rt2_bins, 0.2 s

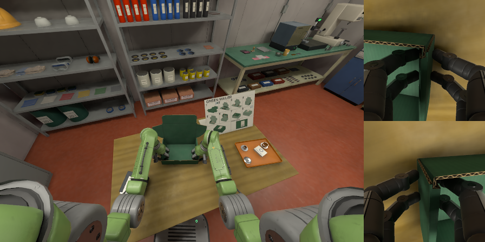R 463 -95 29, 1 20 -98, -5 98 20, 7, tips 19 -13 144, 18 9 143, -18 9 143, -18 -13 144. L 457 134 43, 1 -18 -98, -4 98 -18, 14, tips 18 17 144, 18 -13 144, -18 -14 144, -18 16 143. Base. Camera 108 1 813, 66 1 -76, 2 -100 0

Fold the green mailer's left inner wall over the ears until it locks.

0 128 128 128 128 128 128 255 128 128 128 128 128 128 128 128 128 128 128 128 127 129 125 128 128 128 255 128 128 128 128 128 128 128 128 128 128 128 128 128 128 128
